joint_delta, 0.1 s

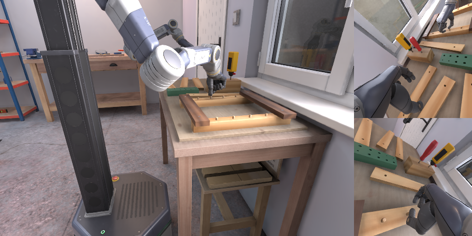R joints 31 38 -80 83 44 -50 -10, 486 16 816, 4 5 -100, 59 81 6, 6, tips 18 32 105, 18 63 108, 7 43 74, -10 40 66, -21 39 60. L joints 79 45 -50 86 67 -91 -51, 444 426 939, 0 0 -100, -82 58 0, 61, tips 15 -9 125, 23 -84 126, 6 -84 125, -10 -40 66, -22 -39 59. Torso joints 612. Base. Camera 195 -821 1065, 13 91 -39, 99 -15 -2

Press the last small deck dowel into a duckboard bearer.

R497490496476501521486501t500499501i500500500m500500500r500500500l501500500 L497502500496500501500501t500500500i500500500m500500500r500500500l500500500 B500500500
